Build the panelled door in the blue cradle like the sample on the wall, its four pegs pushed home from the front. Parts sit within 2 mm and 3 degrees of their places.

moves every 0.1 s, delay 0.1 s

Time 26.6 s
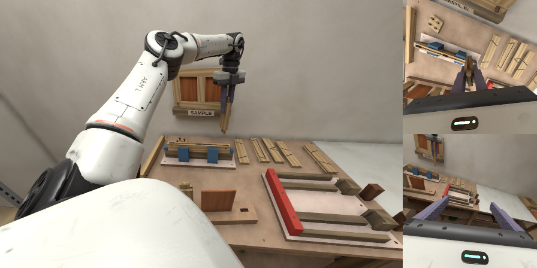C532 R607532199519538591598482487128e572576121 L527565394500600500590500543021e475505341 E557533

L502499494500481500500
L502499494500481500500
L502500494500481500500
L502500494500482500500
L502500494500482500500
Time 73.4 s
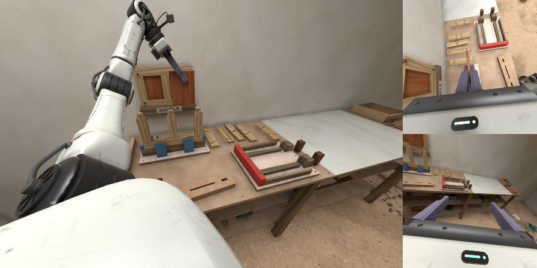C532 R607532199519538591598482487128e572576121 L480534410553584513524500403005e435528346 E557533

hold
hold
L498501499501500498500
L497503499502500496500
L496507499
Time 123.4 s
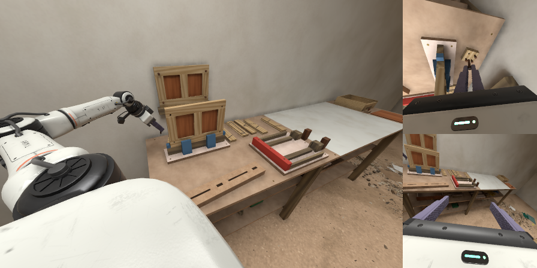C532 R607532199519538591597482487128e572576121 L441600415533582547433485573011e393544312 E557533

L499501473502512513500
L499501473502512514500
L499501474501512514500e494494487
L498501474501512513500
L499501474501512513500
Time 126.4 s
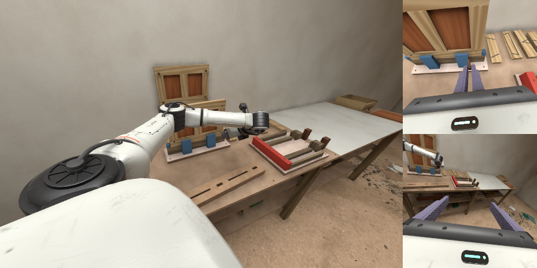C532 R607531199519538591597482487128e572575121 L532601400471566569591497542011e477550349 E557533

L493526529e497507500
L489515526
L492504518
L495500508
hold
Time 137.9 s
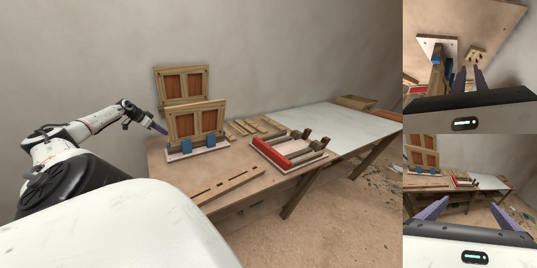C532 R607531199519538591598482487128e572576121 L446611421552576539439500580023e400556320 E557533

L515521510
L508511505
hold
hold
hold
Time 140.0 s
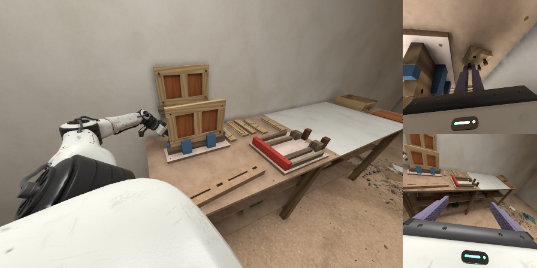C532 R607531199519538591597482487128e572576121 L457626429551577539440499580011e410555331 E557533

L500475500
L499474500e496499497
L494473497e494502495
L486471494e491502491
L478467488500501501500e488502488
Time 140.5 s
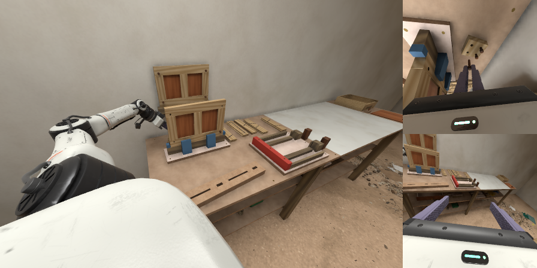C532 R607531199519538591598482487128e572576121 L455612428551577539440499580011e407554329 E557533

L474464483500503503500
L478471477501507507500
L485481473503510512500
L490489471504512514500
L493492471503512514500
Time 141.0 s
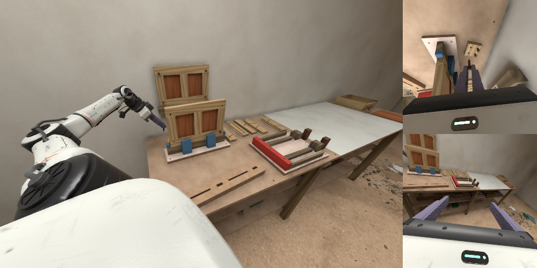C532 R607531199519538591597482487128e572576121 L444597417544582537450489586011e400554321 E557533

L493493472503512514500
L493493473503512514500e491499486
L493493473503512514500e492501486
L493493474503512514500
L493493474503512514500
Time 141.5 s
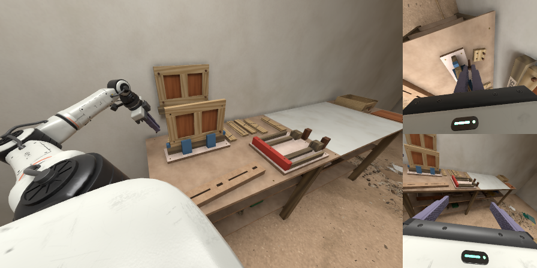C532 R607531199519538591597482487128e572575121 L441593403531589535473473592011e394552312 E557533

L494493474503512514500
L495493475504512514500
L496495477504512514500
L498497479503511514500
L501498482503511514500
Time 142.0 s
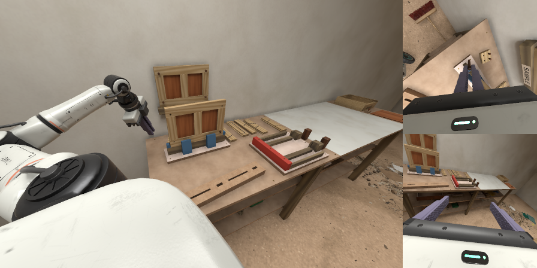C532 R607531199519538591597482487128e572576121 L437589388512592537506462592011e389550304 E557533

L503500484503512514500e498496496
L505502486503512513500
L507503489503511513500
L509505490503512514500
L512507492503512514500
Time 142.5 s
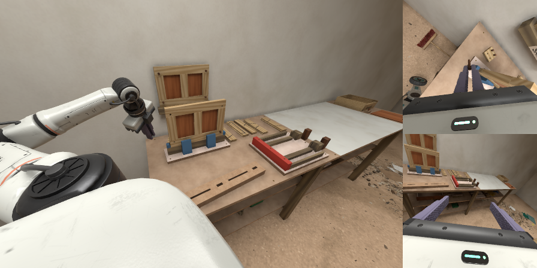C532 R607531199519538591597482487128e572576121 L439590381498591542532461586011e388546302 E557533

L514508495504511514500
L516510497504511514500
L518511499504512514500
L519512500504512514500
L520512501504512514500
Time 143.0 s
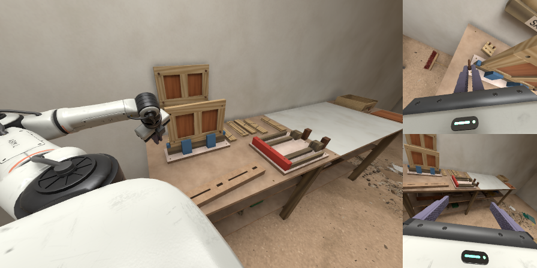C532 R607531199519538591597482487128e572576121 L447594378484585550560468573011e391541309 E557533

L520513501503512514500
L520513501503511513500
L521512501504511513500
L521512501504512514500
L521512501504512514500
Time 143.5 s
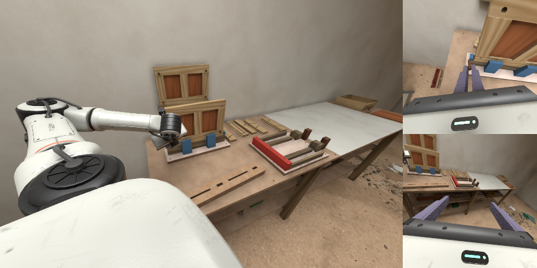C532 R607531199519538591597482487128e572576121 L459602379475574562583484554011e402538325 E557533

L520513503504511514500
L514516508503509512500
L508519513502508509500
L500513517
L495504519
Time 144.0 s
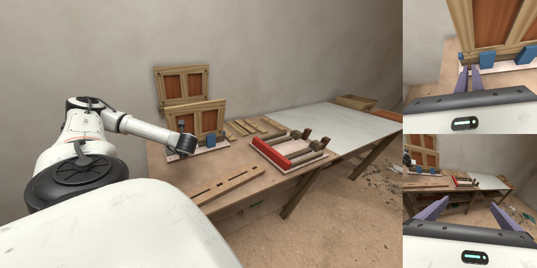C532 R607531199519538591598482487128e572576121 L467610383471564571593500537011e415541337 E557533

L495500512
L498500504
hold
hold
L498500503
L496500506
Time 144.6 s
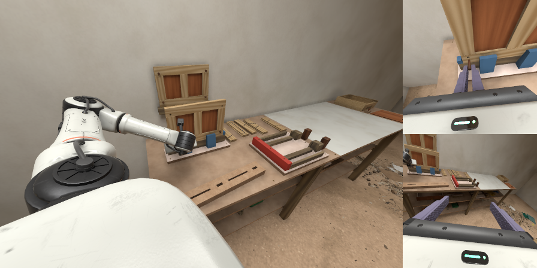C532 R607531199519538591597482487128e572576121 L465611387472565571593500537011e414540336 E557533

L496500506500499500500
L498500505
L499499504
hold
hold
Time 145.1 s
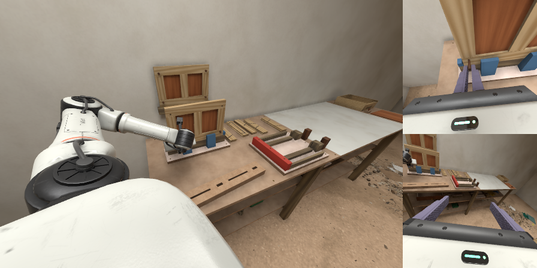C532 R607531199519538591598482487128e572576121 L464611390471565570592500538011e414540336 E557533

L499500503502500500500
L498500505
L497500507502500501500
L495500509
hold
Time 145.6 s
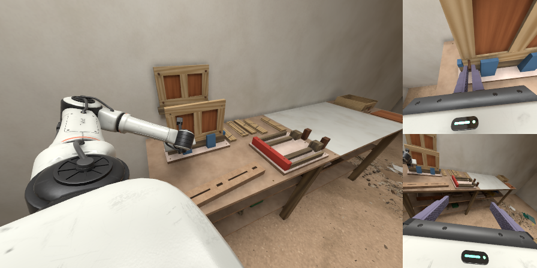C532 R607531199519537591598482487128e572576121 L464611391471564571593500538011e414540336 E557533

hold
hold
L498501504
L500501501500500500510
L500501501500500500508
hold
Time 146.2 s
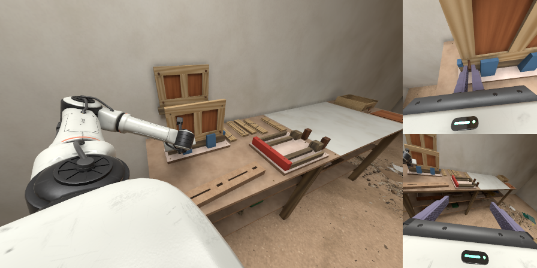C532 R607531199519538591598482487128e572576121 L464611390471564571593500538011e414540336 E557533

hold
L500501500
L500500499
L500500498
L502500494
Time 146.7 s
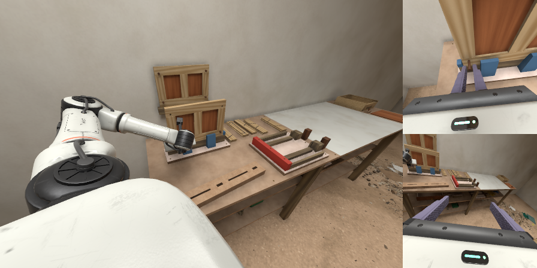C532 R607531199519538591598482487128e572576121 L464611391471564571593500538019e414540336 E557533

L504500489
L505501490503500501500
L504501493506500503500
L502502497509501504500
L500502500511501504500
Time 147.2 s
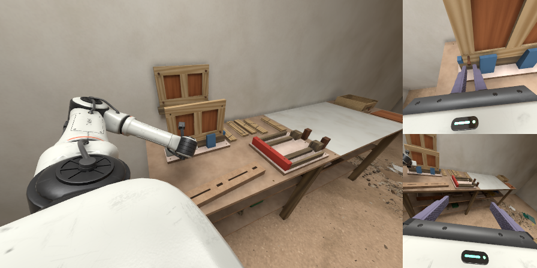C532 R607531199519538591598482487128e572576121 L466611386470558575593500537019e417541338 E557533

L500501500510500504500
L500500500507500503500
hold
L500501500501500501500
hold
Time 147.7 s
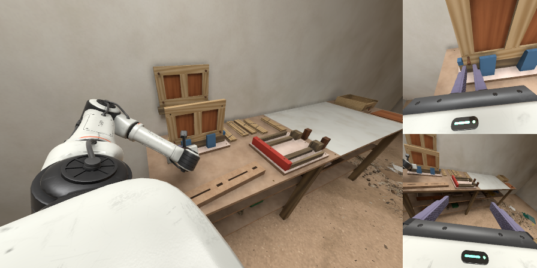C532 R607531199519538591597482487128e572576121 L465612387468547582593500537019e422544341 E557533

L500500500500500500481
hold
hold
hold
hold
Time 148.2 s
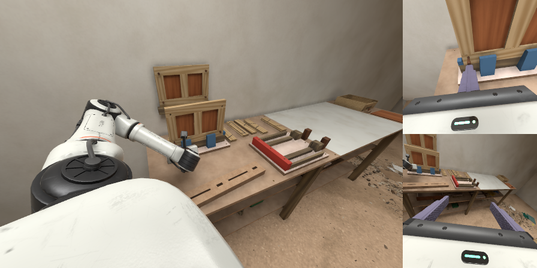C532 R607531199519538591597482487128e572576121 L466612386468546582593500537000e422544341 E557533

hold
L499500502
L497500505
L496500507
L495500508501499500500
L493500511
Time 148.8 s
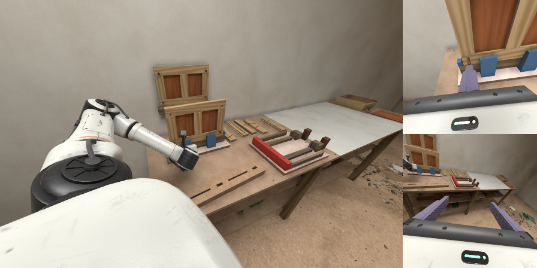C532 R607531199519538591598482487128e572576121 L465612388468547582593500536000e421544341 E557533

L492500515
L491501518
L490501519
L489500518e496496497
L490500518502499501500e497496498
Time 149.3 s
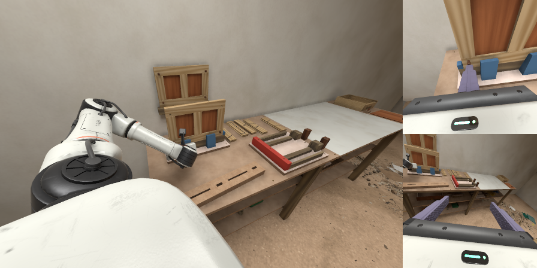C532 R607532199519537591598482487128e572576121 L463612392468547582593500537000e420543341 E557533

L491501516e498498498
Le497499498
Le497499498
Le498499499
Le498499499
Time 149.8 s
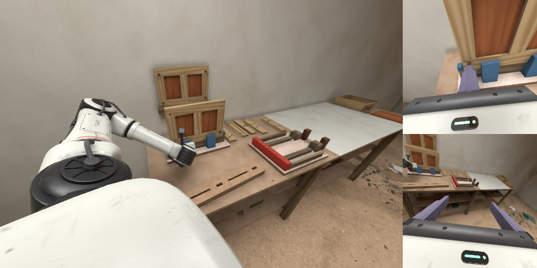C532 R607532199519537591598482487128e572576122 L462612394467546583593500537000e420543341 E557533

Le499498499
Le499496499
L493501511e502493502
L493503511e503494502
L494503511e502496501
L493502511e501497501
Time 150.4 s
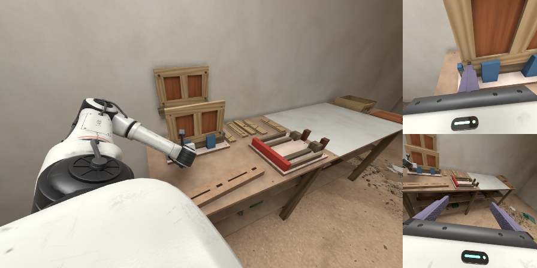C532 R607533199519537591598482487128e571577122 L462614394467546583593500537000e420543341 E557533

L493499511e500495500
L493496511e499494499
L493495511e499493499
Le500494500
L496499506501499500500
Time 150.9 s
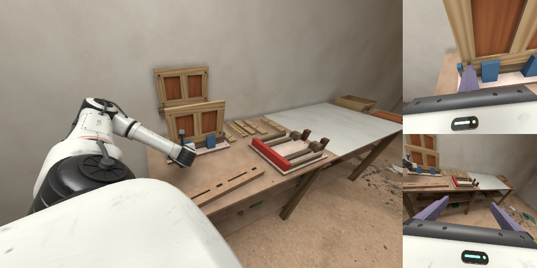C532 R607533199519537591598482487128e571577122 L462613394468546583593500537000e420543341 E557533

L500500499500500500500
L506498489499500500500
L511492477
L506486472500498498523
L494481476500495495500
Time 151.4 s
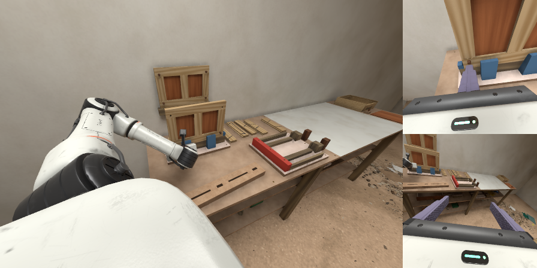C532 R607533199519538591597482487128e571577121 L465612388467547582593500537000e422543341 E557533

L481483483499492491500
L471491488498490488500
L465497491498488487500
L464498492498487486500
L465498492498487486500e485455472
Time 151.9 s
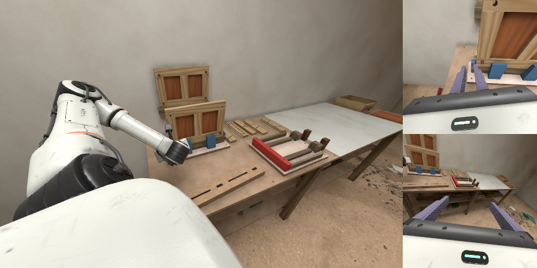C532 R607533199519538591597482487128e571577121 L454605379464554576585485551023e415528335 E557533

L465498492498488486500e486458467
L466497492498488486500
L466497492498488486500
L465498492497488486500e482477457
L466497493497488486500e476489452
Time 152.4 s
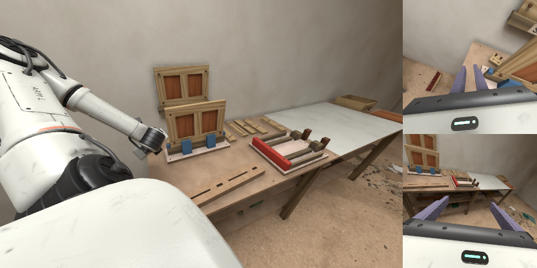C532 R607532199519538591597482487128e572576121 L435603375464567565564467569023e406506317 E557533

L468497494498488486500e474501452
L470499495498488486500e481502458
L474499498498488486500
L479498501498488487500
L483498504498488487500
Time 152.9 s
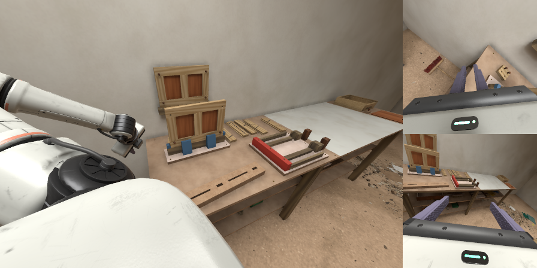C532 R607532199519538591598482487128e572577121 L418602373470578555536456582023e396503294 E557533

L487499507498488486500
L491500510498488486500
L495499514498488486500
L500499517498488486500
L505500520498488486500
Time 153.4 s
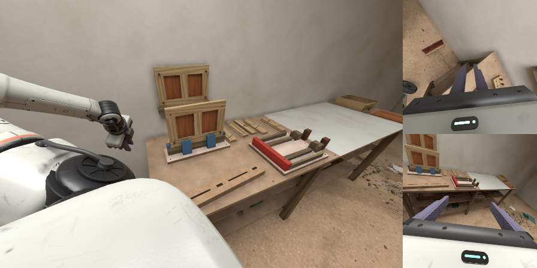C532 R607532199519538591598482487128e572576121 L412601377481587546504454589023e394503290 E557533

L509500523498488486500
L513500526498488487500
L517501528498488487500
L520501531498487486500
L520500532498487486500
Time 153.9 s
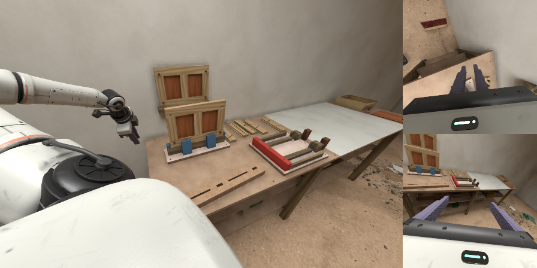C532 R607532199519538591598482487128e572576121 L417601390494592539473461588023e394510300 E557533

L520500532499488486500
L521500533499488486500
L521500533499488486500
L521500533499488487500
L521499533499488487500
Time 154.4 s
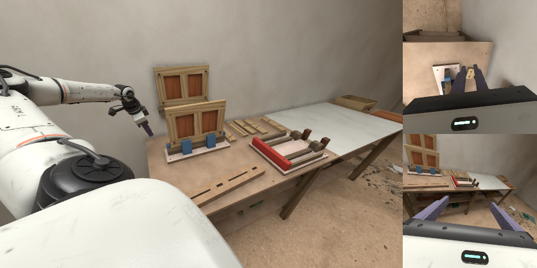C532 R607532199519538591598482487128e572577121 L429601408511593535444476579023e398520315 E557533

L521500533498488486500
L521501533498488486500
L524508532499489488500
L529521528500492491500
L530532522500495495500
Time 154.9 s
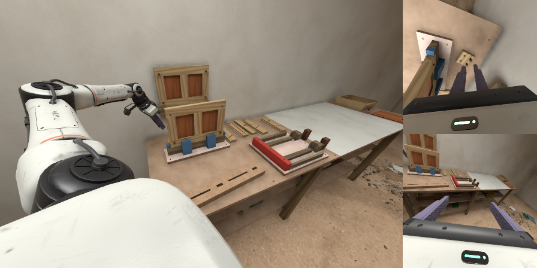C532 R607532199519538591598482487128e572577121 L441602426526590536424496565023e407530329 E557533

L527536517
L520533512
L512527509
L506516507
L502507503
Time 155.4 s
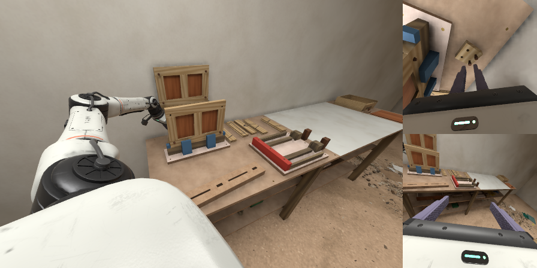C532 R607532199519538591598482487128e572576121 L453618434529589536421500562023e418540339 E557533

hold
hold
hold
L502506503
L504513506501500499500
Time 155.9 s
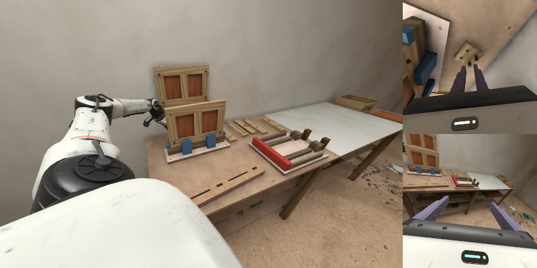C532 R607532199519538591597482487128e572576121 L454621435529588537421500562023e419541340 E557533

L505516507
L504513506
L503507503
L501502501
hold
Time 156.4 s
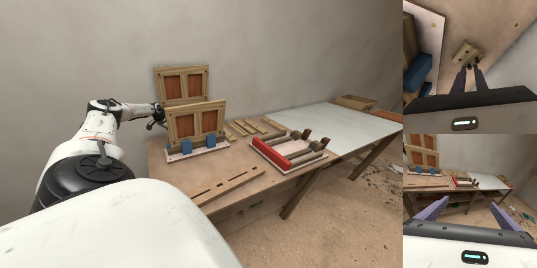C532 R607532199519538591598482487128e572576121 L456627438529588537421500562023e424545342 E557533

L500500500500500500477
hold
hold
hold
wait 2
L500498500
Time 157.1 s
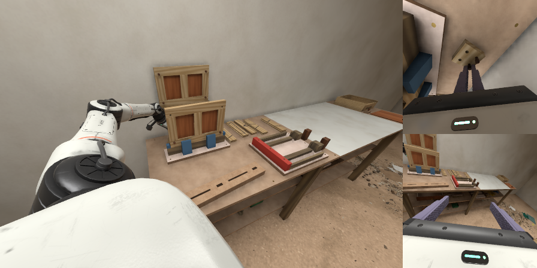C532 R607532199519538591597482487128e572576121 L456628438529588538421500562011e424545342 E557533

L500490500
L500480500
L500474500
L500473500
L500470500
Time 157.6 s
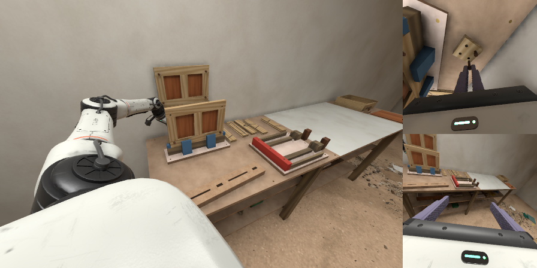C532 R607532199519538591597482487128e572576121 L456619438529588538421500562011e422542341 E557533

L500465500
L500456499
L500449499
L500446500
L502446500500501501500
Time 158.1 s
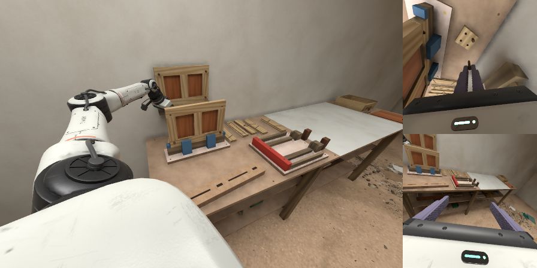C532 R607532199519538591597482487128e572576121 L456595438529588538421500562011e419539339 E557533

L505447500500504504500
L508449500501506507500
L513458500501508511500e535498516
L516467500502511514500
L517477500502512515500
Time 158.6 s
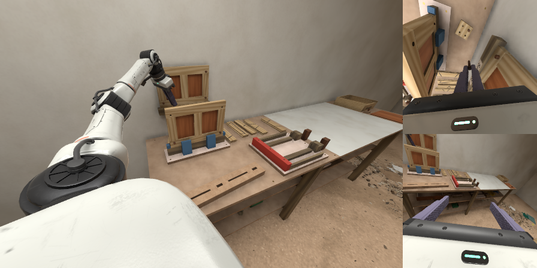C532 R607533199519538591597482487128e572577121 L460570437522591536429490570011e430540345 E557533

L517485500502512515500
L517488501502513515500
L517488501502513514500
L517488500502512514500
L516488500502512514500
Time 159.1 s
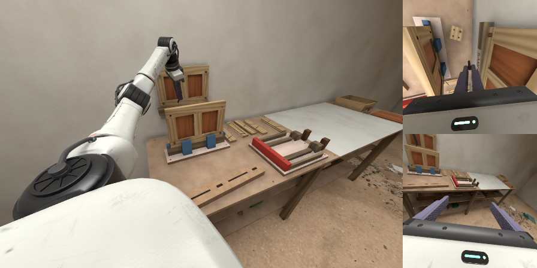C532 R607533199519538591597482487128e571577121 L469561437506593536453471583011e445535350 E557533

L516488501502512515500
L517488501503512514500
L518488499502513514500
L517488498502513514500
L518489497502512514500
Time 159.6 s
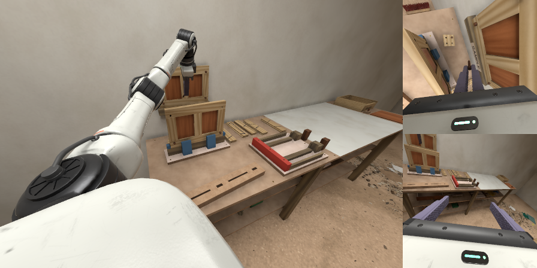C532 R607533199519538591597482487128e571577121 L478555437490591540483458589011e457531351 E557533

L519491496502512514500
L520491494502512514500e510496499
L520492492502512514500e507496499
L521493491502512514500e506496499
L522494490502512514500
